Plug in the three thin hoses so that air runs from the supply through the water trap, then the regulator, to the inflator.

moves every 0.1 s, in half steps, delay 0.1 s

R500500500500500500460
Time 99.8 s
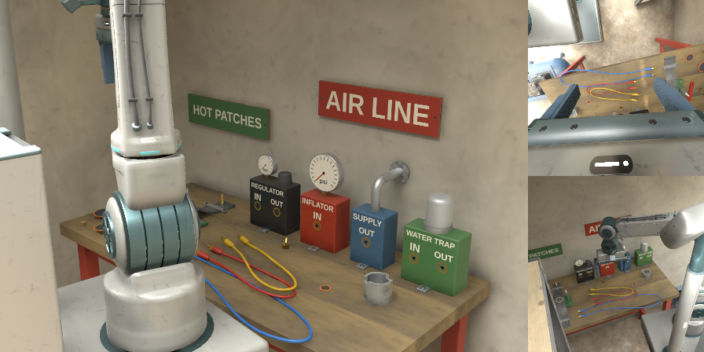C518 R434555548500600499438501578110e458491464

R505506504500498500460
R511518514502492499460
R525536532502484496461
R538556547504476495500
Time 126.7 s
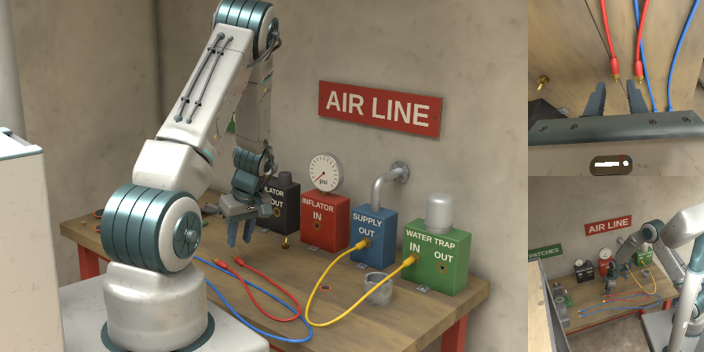C518 R485653588484596525416500446030e492525521

hold
R502512499
R502524499
R501536502
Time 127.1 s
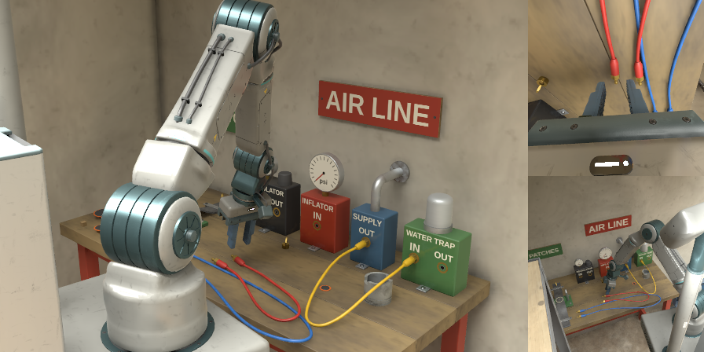C518 R485654587484596525416500446030e492525522

R501540502
R500540500
R501532502500502500500
R500526500
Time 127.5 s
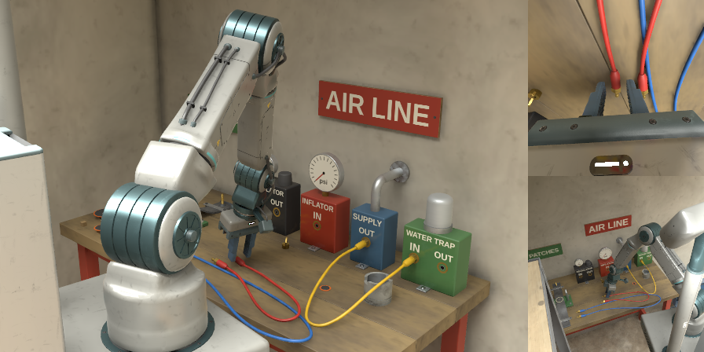C518 R485662588484596525416500446030e494531526

R501522497
R502512499
hold
hold
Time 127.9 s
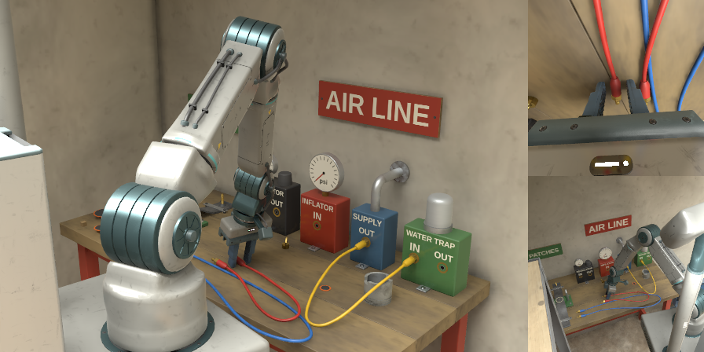C518 R485666588484596525415500447030e495534527

R500504500500500500469
hold
hold
hold
hold
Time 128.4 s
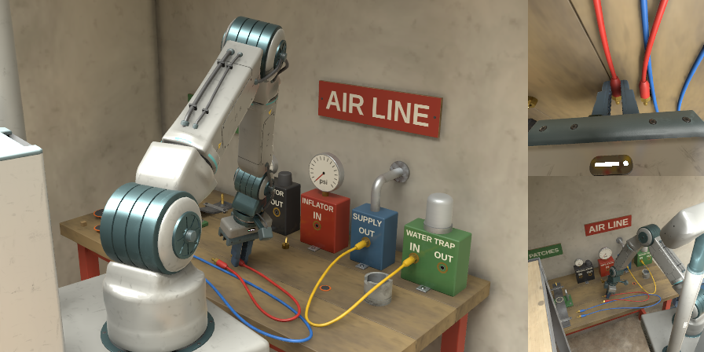C518 R485666588484596525415500447013e495534527

hold
R503498501499506498500
R504488502499516498500
R504472502500528500500
R507460500500540500500
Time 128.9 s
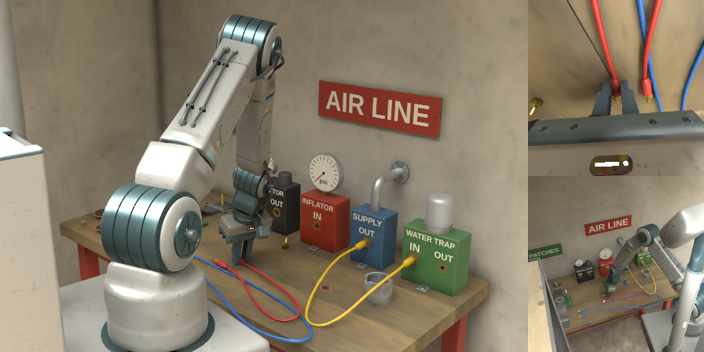C518 R485664588487596525411500454013e493533527

R513456502500548500500
R515456505500552500500
R518458506498552501500
R520462506498552501500
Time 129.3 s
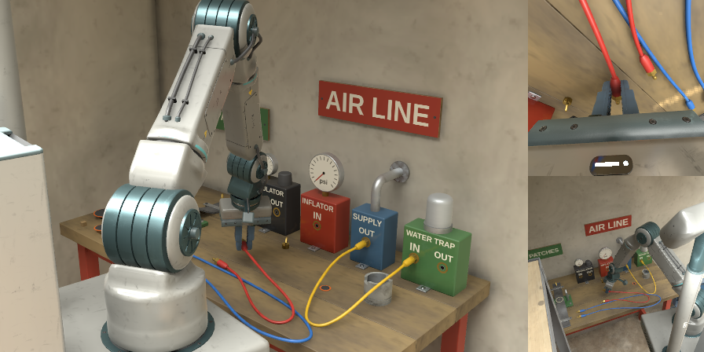C518 R488655589496596529401500488013e483525525

R527470509497552499500e428488505
R532478510499552498500e429500511
R539488513500552500500
R552496515498552501500
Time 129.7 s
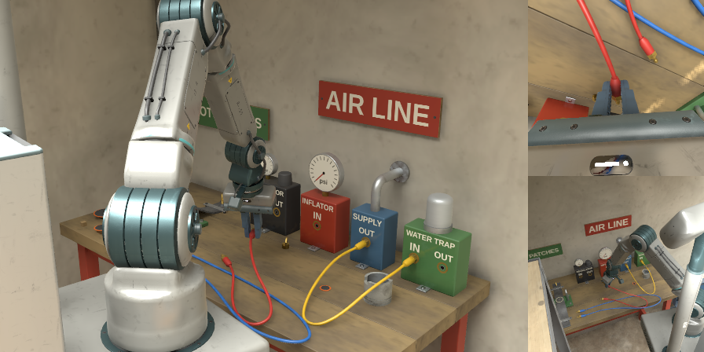C518 R494649591508596527404500527013e469522526

R569498521498550501500
R584500525500548500500
R591508528500538500500
R586516529500526500500
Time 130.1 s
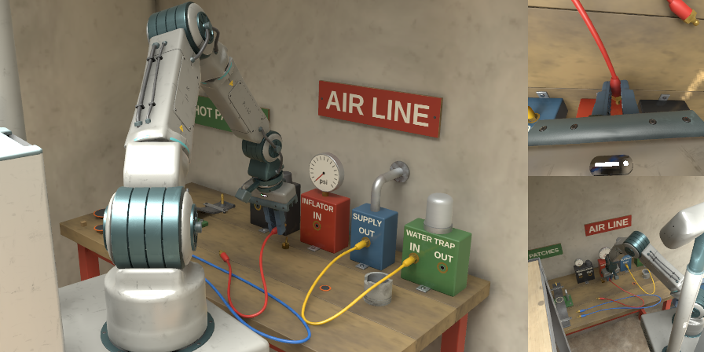C518 R510649596516596522420500560013e464528531

R563520522500516500500
R537518515500508500500
R516510507
hold
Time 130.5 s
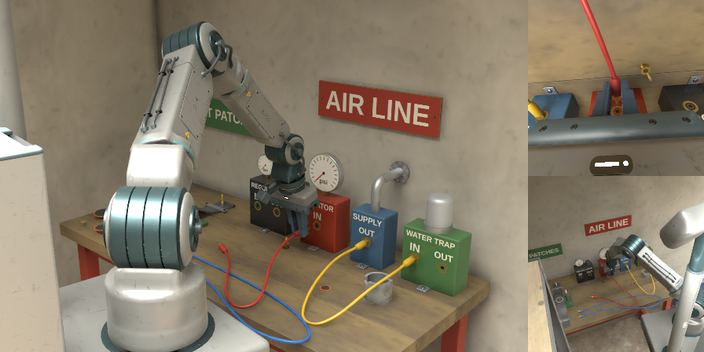C518 R522653600518596520427500568013e469537537

hold
hold
R511500510500502500500
R521500518
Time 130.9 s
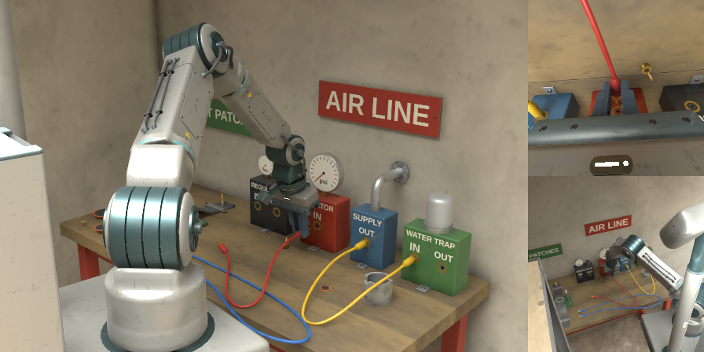C518 R522653600518596520427500568013e469538537

R522500520
R517498516
R516498514
R517500516502502499500
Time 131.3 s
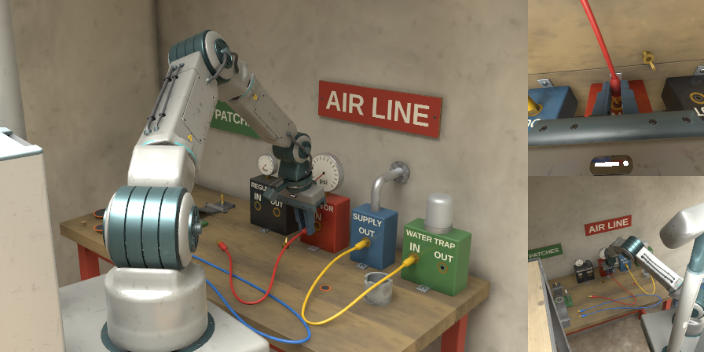C518 R526652604518596519427500569013e471541539

R519498519
R522496524502500496500
R526496526504500495500
R528496530507500493500
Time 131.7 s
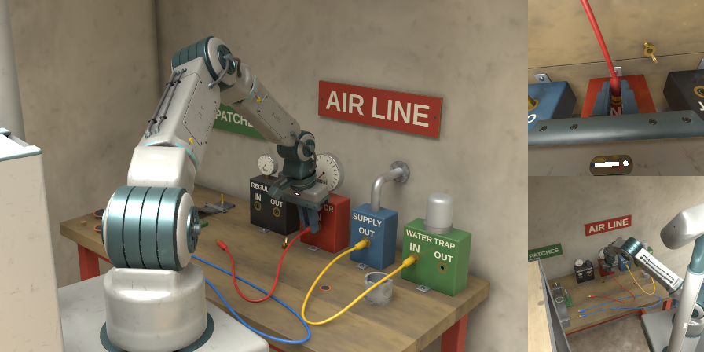C518 R529653607519596519428501569013e473544540

R524496527
hold
R526496526
hold
R524496523
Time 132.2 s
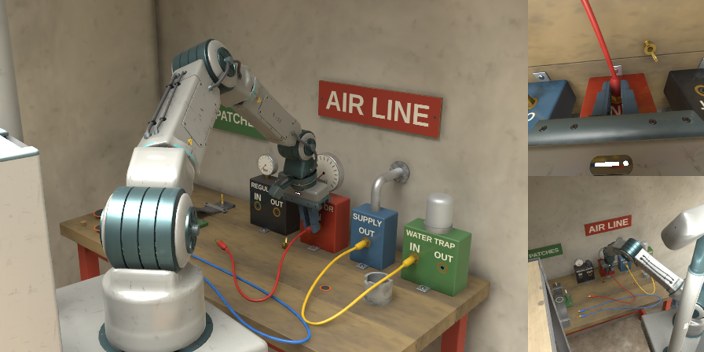C518 R529653607518597518428501569013e473546541

R514496515507500496500
R505498504503500498500e493494500
R502498499e490494499
R498500497503500498500
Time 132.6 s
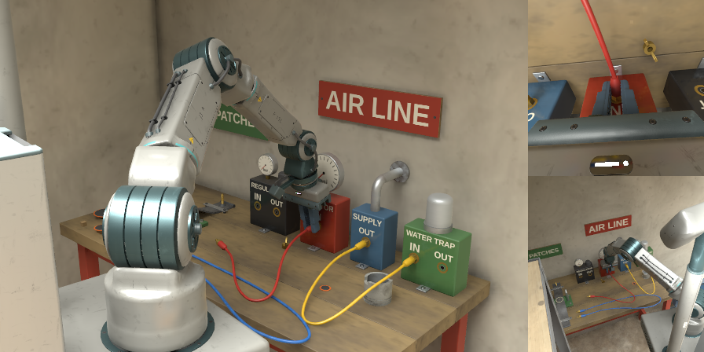C518 R529653607518597518428500569013e473545541

hold
hold
R500498500500500500500 B500500500
hold
hold
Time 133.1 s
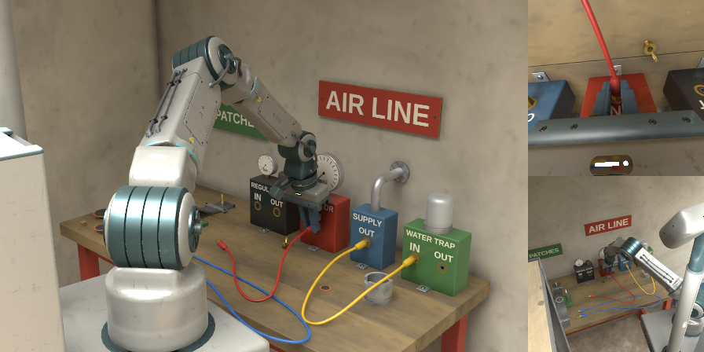C518 R529653607518596520427500569013e473544540

hold
R500500500
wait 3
R500500500500500500517
hold
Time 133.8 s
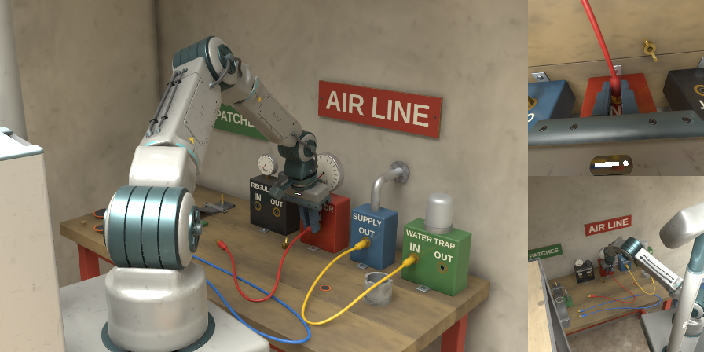C518 R529653607518596520427500569013e473544540

hold
hold
hold
R495488496
R490472492
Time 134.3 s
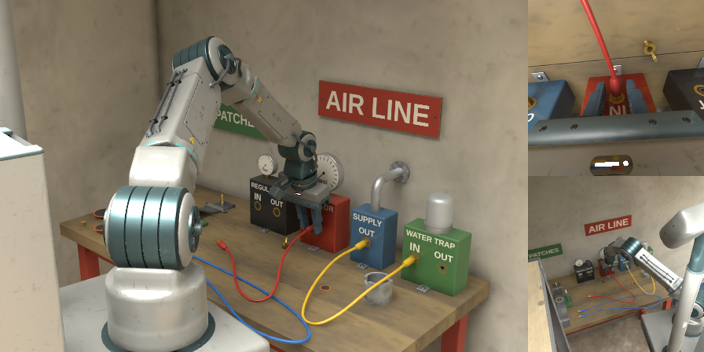C518 R529653607518596520427500569030e473544540

R471458492499488498500
R444452497499470498500
R422460504502456499500
R415478508502448499500
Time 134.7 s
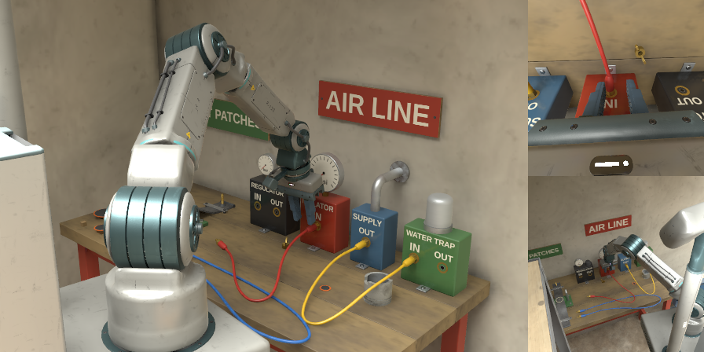C518 R522645606516596521421500561030e469536537

R412492510500446500500
R412496510500446500500
R412498510502446499500
R414504509502446499500
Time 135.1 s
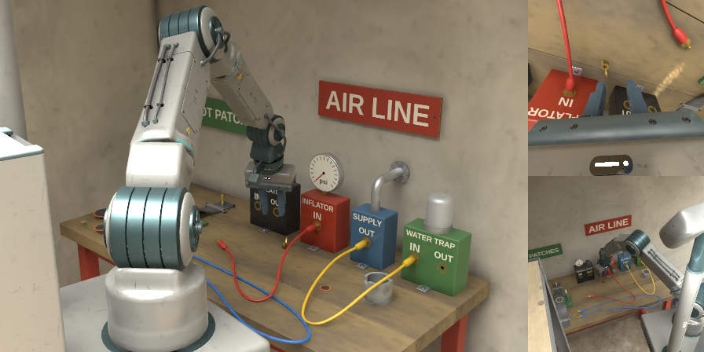C518 R503642608507596527403500525030e468529532

R418512509501444502500
R423520508501444502500
R428528505501446502500
R434538504500450500500e511522514
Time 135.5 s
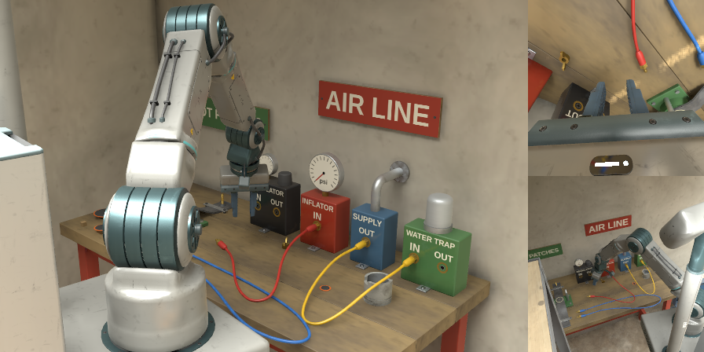C518 R485644610496596528401500484030e471528531

R450536503502460499500e510524515
R466530502501472502500e509518511
R484516501501484502500e509510506
R494506499
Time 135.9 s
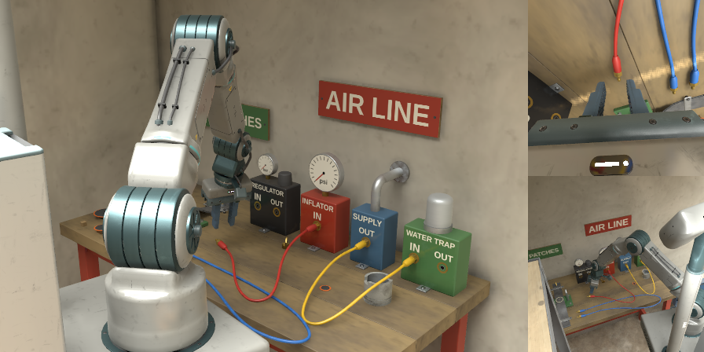C518 R474652611487596526411500455030e473533533

hold
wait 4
R502500499
hold
hold
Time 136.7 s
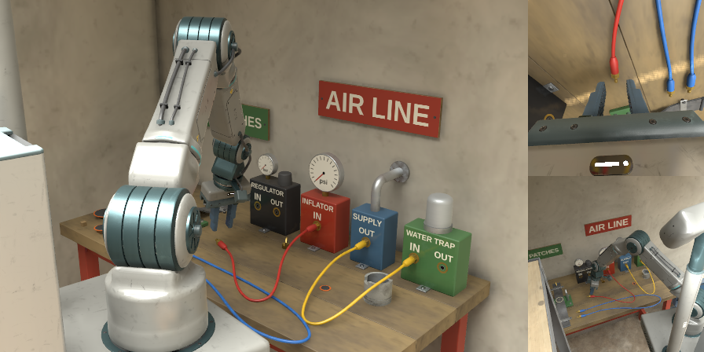C518 R473652610486596526412500453030e473533534

R500502500
R501510502
R501522502
R501536502500498500500
R501544502501498502500
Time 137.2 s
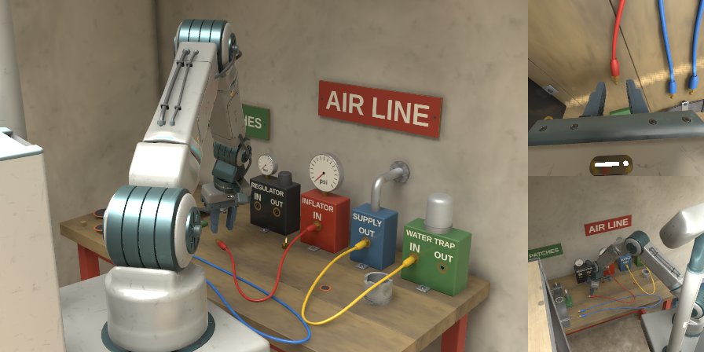C518 R474655611486596526412500453030e474535535

R501540502
R502532499
R502526499
R500522500
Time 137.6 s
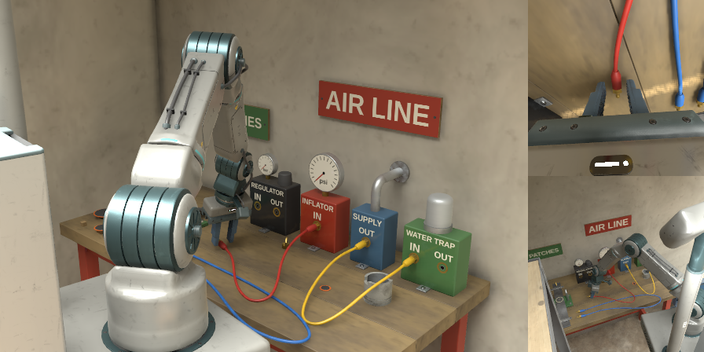C518 R474662611485595526412500452030e477540538

R500512500
hold
R499504498500500500470
hold
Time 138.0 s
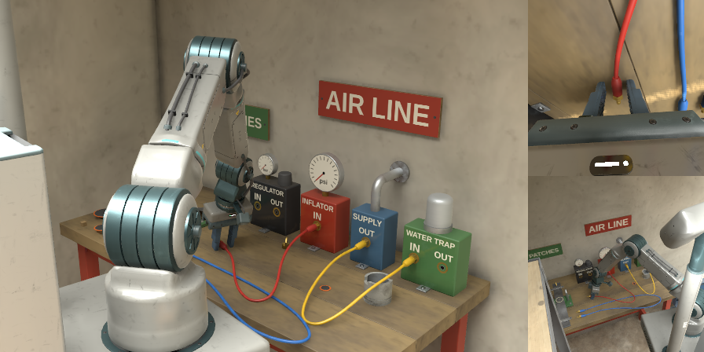C518 R474666611485595526412500452030e477542539

hold
R500504500
hold
hold
R500496500500506500500
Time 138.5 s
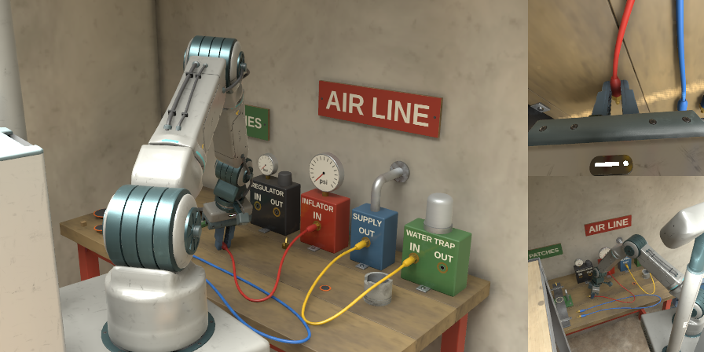C518 R474666611485595527412500452013e477542539

R503488501500516500500
R507472503499528498500
R510462505499540498500
R514458508498548501500
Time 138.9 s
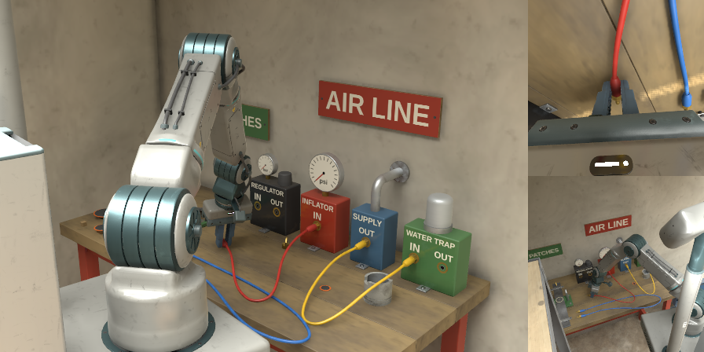C518 R474664611488595527409500459013e474540538

R521462511498552501500
R529468513497552499500
R531474516497552499500
R538484519498552501500
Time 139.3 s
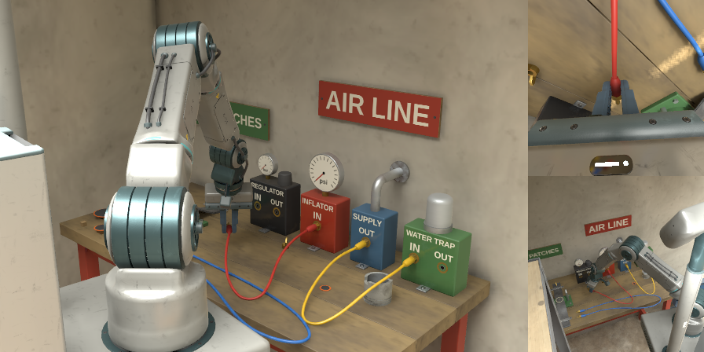C518 R479655613500596529400500499013e462536537

R544490522500552500500
R549496521497552499500
R548498524498552501500
R547502523498550501500e476550522
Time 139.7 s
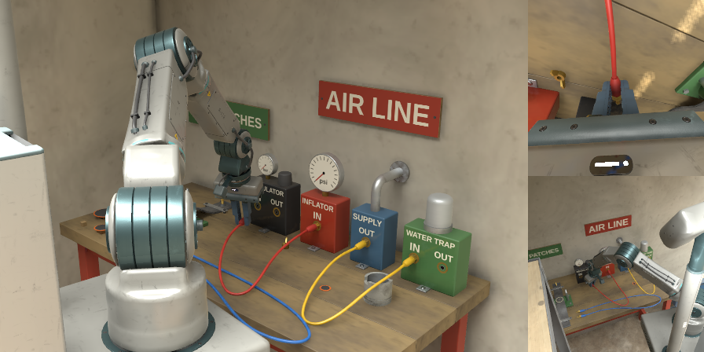C518 R488652618510596525407500537013e455541540

R543502520500546500500e482548521
R529502517500534500500
R519500512500520500500
R509500504500510500500
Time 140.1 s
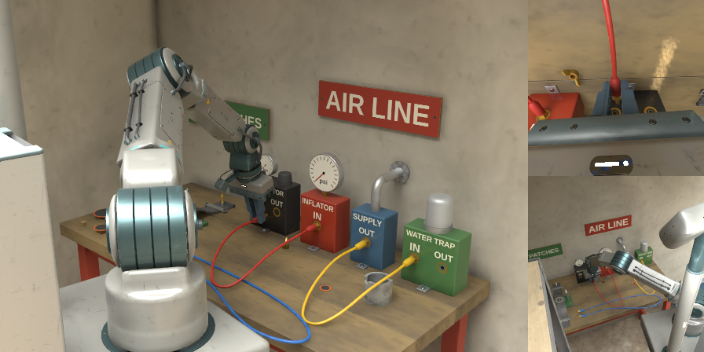C518 R497653623517596520424500565013e452550544

hold
hold
R502500499
hold
hold
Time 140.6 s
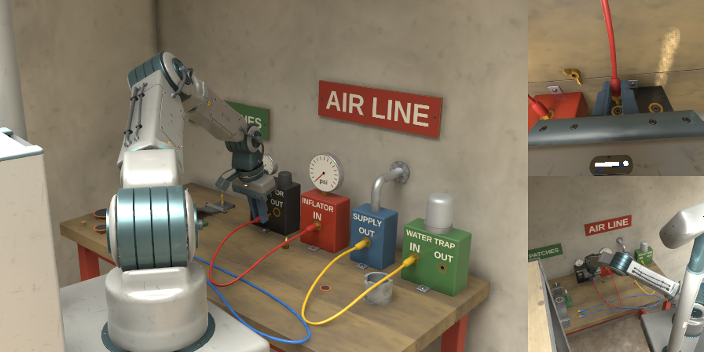C518 R498653623518596520427500568013e452552544

hold
R511500510500502500500
R521500518
R522502520
R517500515
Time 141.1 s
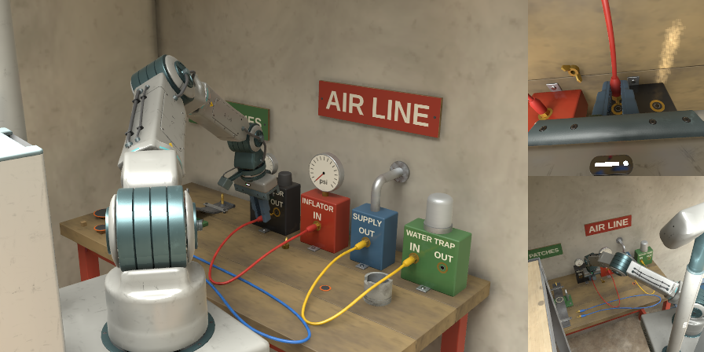C518 R500653625519596519428500569013e453554545

R514498515
R515498517
R520498521503500498500
R525498525
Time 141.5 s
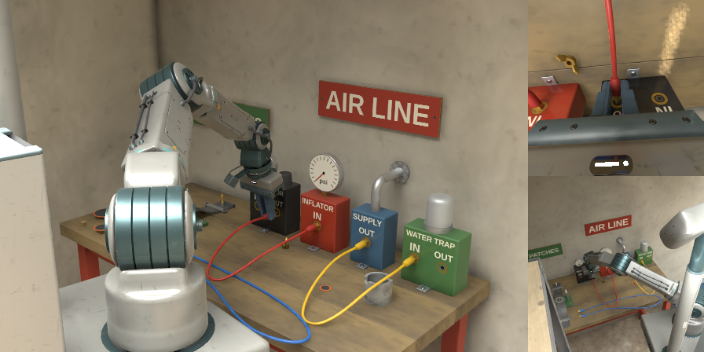C518 R503653628518597519428500569013e457557547

R529498527505500497500
R532498532507500493500
R526496526
R526498526
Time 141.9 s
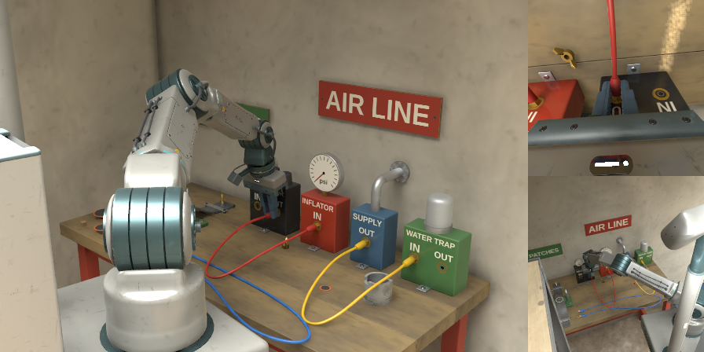C518 R505653630518597518428501569013e459561548

R526498526510500494500
R527498525
hold
R526498524
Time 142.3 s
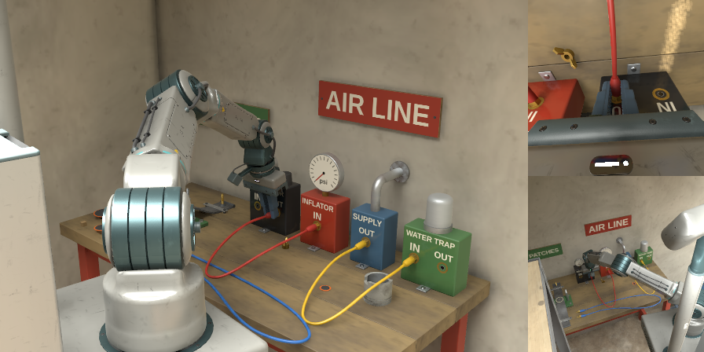C518 R505653630518597518428501569013e459561548

R517498516507502496500
R508500505503502498500
R504500500
R502500496502502499500
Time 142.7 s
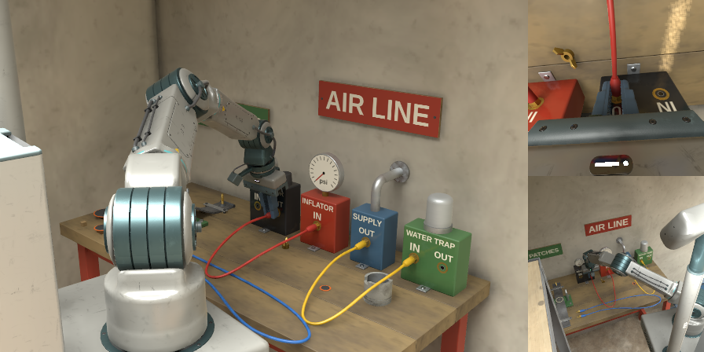C518 R505653630518597518428500569013e459559547

R502500496
R501500497
R502500496
R501500497
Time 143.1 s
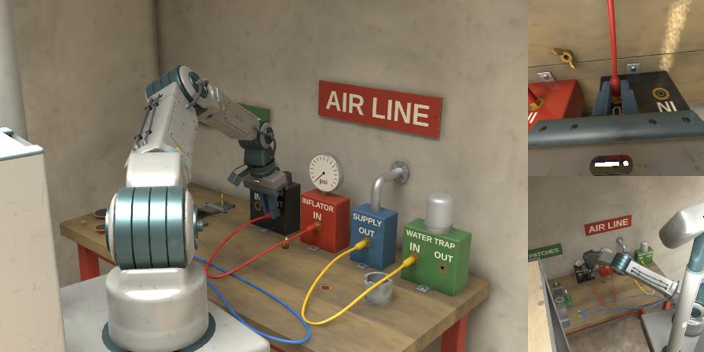C518 R505653630518597519428500569013e459559547

R500500496500500500517
hold
hold
hold
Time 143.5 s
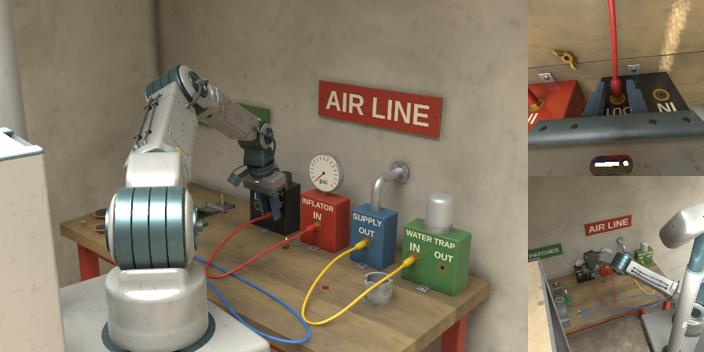C518 R504653629518597519428500569030e459558547

R502498499
R501486497
R493470493499498498500
R470454486501484497500
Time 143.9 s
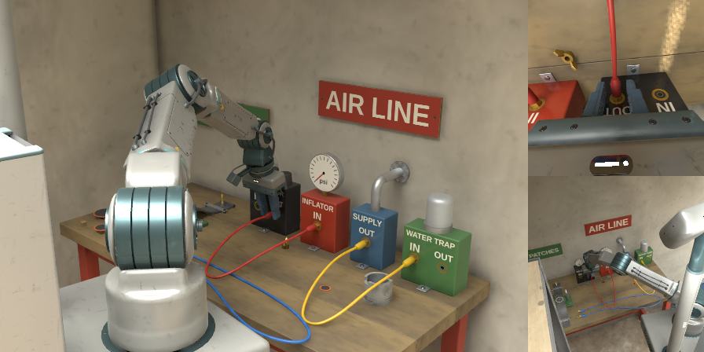C518 R504652629518597519428500569030e458557547

R445448480502470499500e467434473
R430462478500458500500
R423484479500452500500
R421496479500450500500
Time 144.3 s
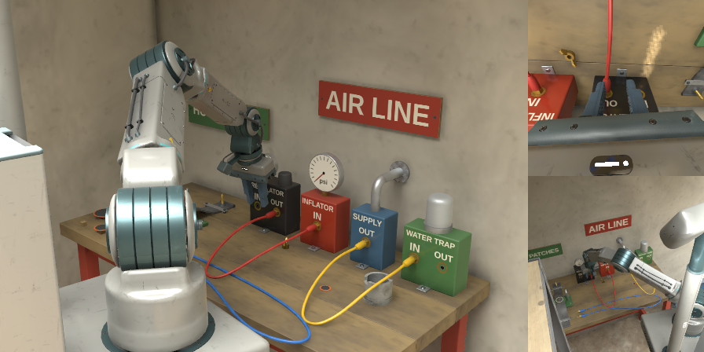C518 R494642626515596523415500553030e452545541

R421496479500450500500
R421494479502450499500
R422494478502450499500
R421496476500448500500
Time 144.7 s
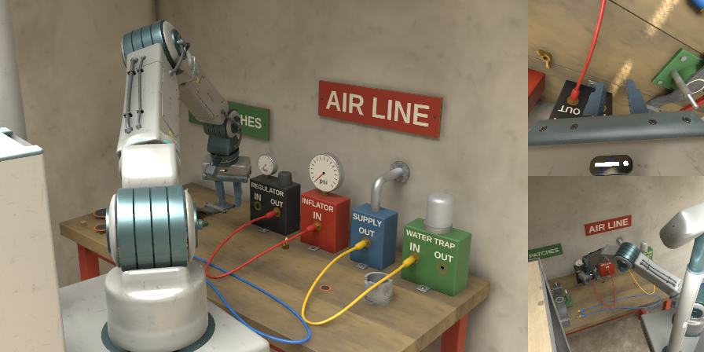C518 R477641621505596527402500518030e451535536

R422498478500448500500
R425504478501450502500
R428512479501450502500e506490494
R431520480500448500500e507500500
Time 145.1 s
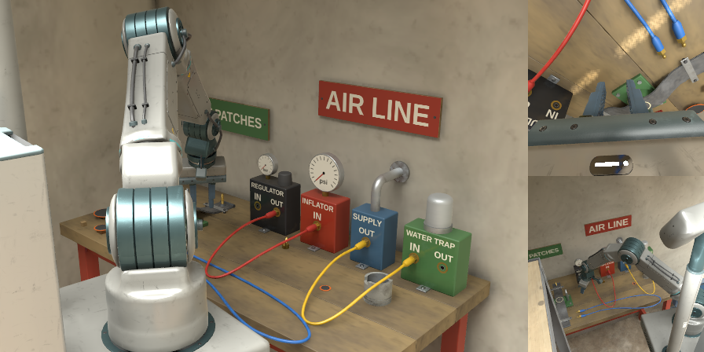C518 R460641616495596528402500480030e452530532

R433528480500450500500e513506506
R443536481501452502500e516514511
R452540483501456502500e517520515
R464534487500468500500
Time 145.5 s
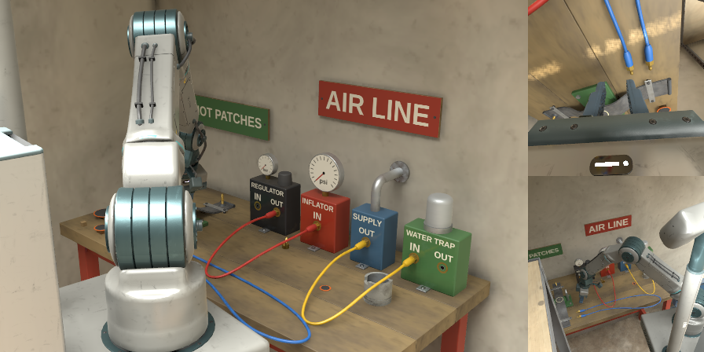C518 R446647612484596524416500445030e454531533

R480520494500480500500
R491510496
hold
R500500500500500500500
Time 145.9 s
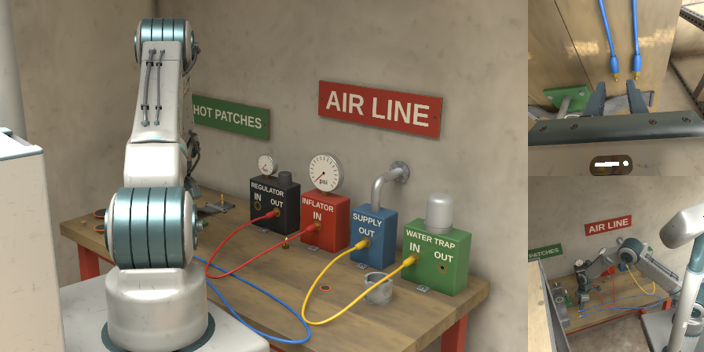C518 R441652610480596521427500432030e456534535

hold
R502502499
R502510499
R502522499
R503536501
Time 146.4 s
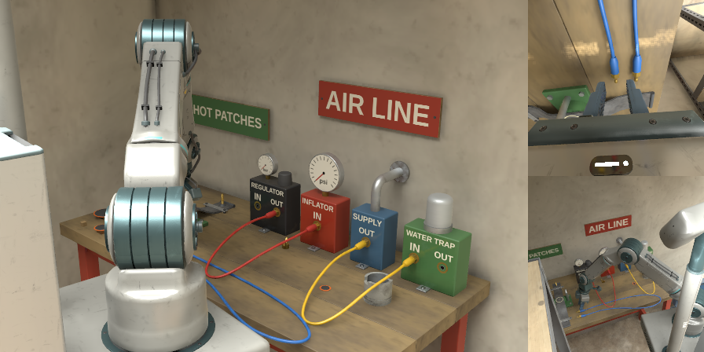C518 R441653610480596521427500431030e456534536

R503544501500498500500
R501540502
R500532500
R500526500
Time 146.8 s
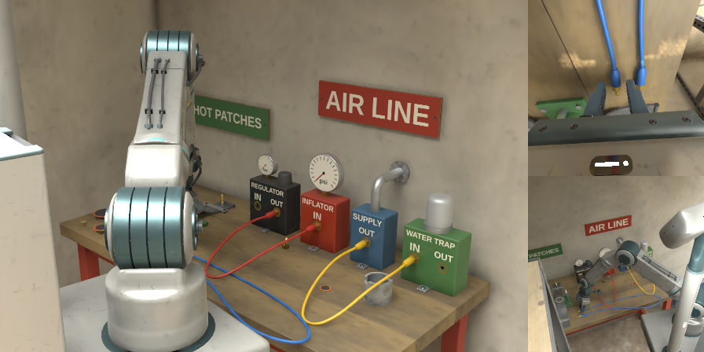C518 R441661610480596521428500431030e458540539

R502520499
R502512499
hold
R499504498498500501470
